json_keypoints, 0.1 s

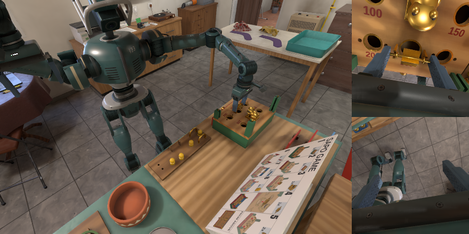R 328 -318 444, 0 0 -100, 0 -100 0, 110. L 520 421 123, 0 0 -100, 16 -99 0, 69. Base. Camera 954 -198 712, -64 36 -68, 54 84 -7
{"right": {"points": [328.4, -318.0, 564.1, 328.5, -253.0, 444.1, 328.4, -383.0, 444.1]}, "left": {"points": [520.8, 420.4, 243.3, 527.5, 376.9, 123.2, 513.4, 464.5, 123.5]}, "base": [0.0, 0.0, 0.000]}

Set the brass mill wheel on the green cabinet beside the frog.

{"right": {"points": [328.5, -318.2, 564.0, 328.6, -253.1, 444.1, 328.5, -383.1, 444.0]}, "left": {"points": [521.2, 420.0, 233.3, 526.6, 381.7, 113.1, 514.4, 459.7, 113.6]}, "base": [0.0, 0.2, 0.000]}
